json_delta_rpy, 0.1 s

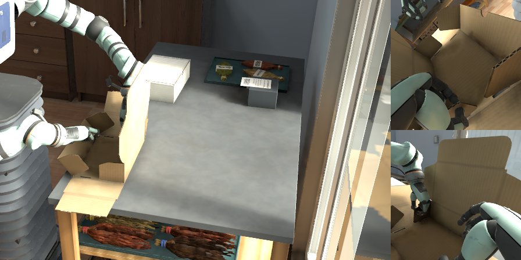R 384 -77 116, -7 66 -75, 93 32 20, 38, tips 13 5 95, 13 73 96, 5 37 62. L 448 128 41, -2 17 -99, -18 97 17, 0, tips 15 -30 91, 16 -41 91, 6 -38 50. Base. Camera 942 -1353 982, -15 84 -51, 98 20 4

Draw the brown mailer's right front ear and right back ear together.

{"right": {"position": {"x": -5.0, "y": -4.3, "z": 0.1}, "rotation": {"roll": 3.1, "pitch": 1.3, "yaw": -1.9}, "grip": 0.46}}
